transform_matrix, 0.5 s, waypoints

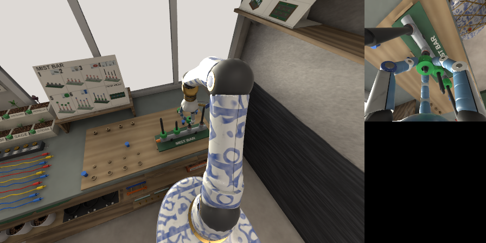R 512 -98 916, -1 -2 -100, -46 89 -2, 33, tips 0 -24 146, 21 12 146, -21 12 146. Base. Camera 14 125 1515, 62 -22 -75, -34 -94 0
matrix: -0.888 -0.460 -0.013 0.512 -0.459 0.888 -0.024 -0.098 0.022 -0.015 -1.000 0.916; gripper: 0.033; thumb: 0.000 -0.024 0.146; index: 0.021 0.012 0.146; middle: -0.021 0.012 0.146
base: 0.000 0.000 0.000

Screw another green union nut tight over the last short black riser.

matrix: -0.888 -0.460 -0.012 0.512 -0.459 0.888 -0.024 -0.098 0.022 -0.015 -1.000 0.880; gripper: 0.018; thumb: 0.000 -0.014 0.141; index: 0.006 0.003 0.139; middle: -0.008 0.004 0.140
